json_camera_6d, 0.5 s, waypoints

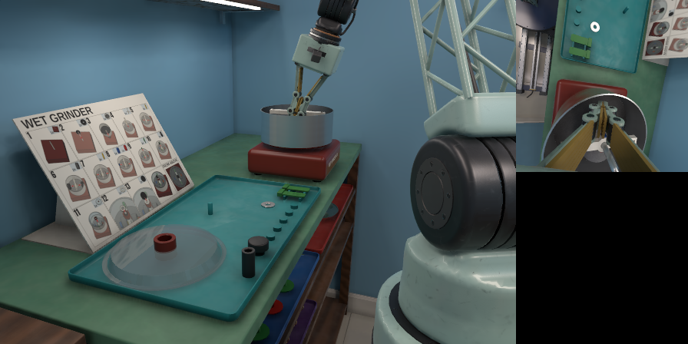R 109 -158 1224, -31 86 41, -89 -41 21, 0. Base. Camera 408, 0 -95 -31
{"arm": {"position": [0.109, -0.158, 1.224], "rotation": [-0.346, 0.298, -0.890, -0.887, -0.413, 0.207], "gripper": 0.000}, "base": [0.000, 0.000, 0.000]}

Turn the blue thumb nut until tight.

{"arm": {"position": [0.107, -0.163, 1.224], "rotation": [-0.347, 0.293, -0.891, -0.887, -0.410, 0.210], "gripper": 0.000}, "base": [0.000, 0.000, 0.000]}
